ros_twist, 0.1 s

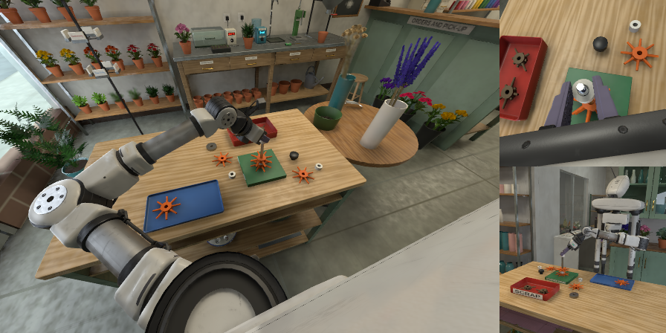R 683 -249 174, 22 -67 -71, -95 -31 0, 27. Base. Camera 243 -28 562, 62 -24 -75, -36 -93 0

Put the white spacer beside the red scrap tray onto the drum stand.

twist: {linear: {x: -0.001, y: -0.004, z: -0.174}, angular: {x: 0.00, y: 0.00, z: 0.00}}
gripper: {position: 0.000}
cmd_vel: {linear: {x: 0.000, y: 0.000}, angular: {z: 0.00}}
